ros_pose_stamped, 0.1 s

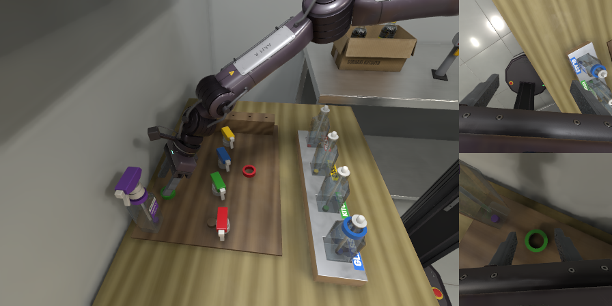R 559 -687 61, 52 -24 -82, -41 -91 0, 57. L 442 -51 325, 0 0 -100, 0 -100 0, 110. Base. Camera 723 -284 562, -52 -49 -70, -67 74 -2
right_pose: {position: {x: 0.5594, y: -0.6872, z: 0.0607}, orientation: {x: 0.932, y: -0.202, z: 0.294, w: 0.063}}
right_gripper: {position: 0.0572}
left_pose: {position: {x: 0.4415, y: -0.0509, z: 0.3255}, orientation: {x: -1.000, y: 0.000, z: 0.001, w: 0.001}}
left_gripper: {position: 0.1100}
base: {forward: 0.0000, left: 0.0000, turn_left: 0.000}

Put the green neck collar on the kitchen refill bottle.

right_pose: {position: {x: 0.5600, y: -0.6869, z: 0.0519}, orientation: {x: 0.932, y: -0.203, z: 0.295, w: 0.063}}
left_pose: {position: {x: 0.4411, y: -0.0508, z: 0.3257}, orientation: {x: -1.000, y: 0.000, z: 0.001, w: 0.002}}
base: {forward: -0.0002, left: -0.0001, turn_left: 0.000}
